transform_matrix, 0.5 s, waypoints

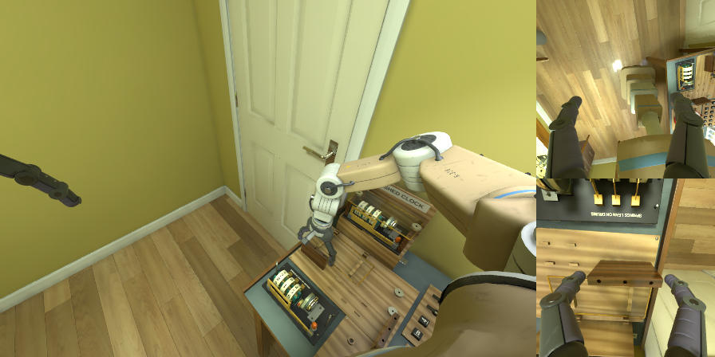R 369 -390 68, 0 0 -100, 98 21 0, 117, tips 0 -67 146, 0 66 147. L 401 160 530, 0 0 -100, 0 -100 0, 126, tips 0 75 146, 0 -74 147. Base. Head -30 40. Camera 90 -44 739, 66 -38 -65, -50 -87 0
right matrix: -0.207 0.978 -0.003 0.369 0.978 0.207 0.001 -0.390 0.001 -0.003 -1.000 0.068; gripper: 0.117; thumb: 0.000 -0.067 0.146; index: 0.000 0.066 0.147
left matrix: 1.000 -0.001 -0.003 0.401 -0.001 -1.000 0.003 0.160 -0.003 -0.003 -1.000 0.530; gripper: 0.126; thumb: 0.000 0.075 0.146; index: 0.000 -0.074 0.147
base: 0.000 0.000 0.000
head: -0.519 0.700

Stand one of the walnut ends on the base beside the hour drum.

right matrix: -0.207 0.978 -0.002 0.369 0.978 0.207 0.000 -0.390 0.001 -0.001 -1.000 0.068; gripper: 0.102; thumb: 0.000 -0.060 0.146; index: 0.000 0.058 0.147
left matrix: 1.000 0.000 -0.002 0.400 0.000 -1.000 0.003 0.160 -0.002 -0.003 -1.000 0.530
head: -0.518 0.700
